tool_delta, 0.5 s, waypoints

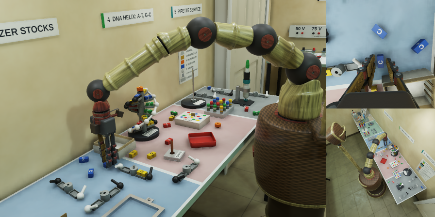R -246 572 991, 0 100 0, -75 0 66, 31. Base. Camera 603, -2 35 94, 100 5 0

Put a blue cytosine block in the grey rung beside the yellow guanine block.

R500500500500500500481
